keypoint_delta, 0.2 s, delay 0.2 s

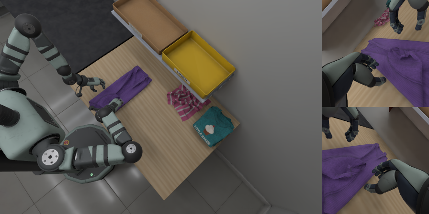R -218 1066 366, -10 99 13, 54 -6 84, 36, tips 12 15 105, 17 63 105, 3 63 105, -11 64 102. L -323 1067 475, 11 99 -9, -89 6 -46, 36, tips 12 -15 105, 17 -63 105, 3 -64 105, -11 -64 102. Base. Camera 1963, 5 95 32, 100 -6 0

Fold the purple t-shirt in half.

R460512470502500504497500496t500500500i500500500m500500500r500500500 L469512462500500496499500498t500500500i500500500m500501500r500500500
